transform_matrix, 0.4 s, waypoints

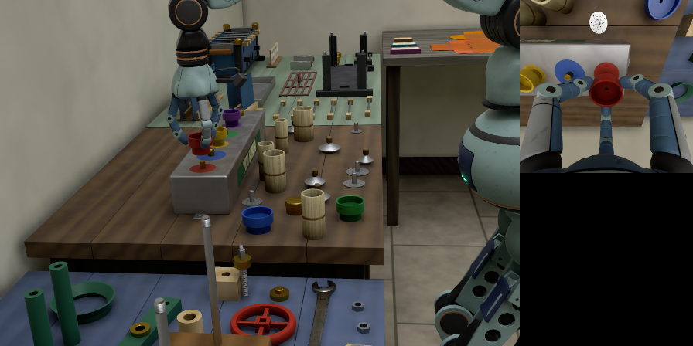R 605 185 950, 0 0 -100, 50 87 0, 43, tips 0 -30 146, 26 15 146, -25 14 146. Base. Camera 252 1434 1352, 17 -92 -35, -98 -16 -6
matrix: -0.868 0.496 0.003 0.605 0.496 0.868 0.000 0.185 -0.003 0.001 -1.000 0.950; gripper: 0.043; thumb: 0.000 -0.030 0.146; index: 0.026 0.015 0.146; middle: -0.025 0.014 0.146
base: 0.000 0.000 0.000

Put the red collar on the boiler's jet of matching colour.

matrix: -0.868 0.496 0.003 0.605 0.496 0.868 0.000 0.185 -0.003 0.002 -1.000 0.932; gripper: 0.029; thumb: 0.000 -0.017 0.141; index: 0.010 0.006 0.139; middle: -0.010 0.005 0.139
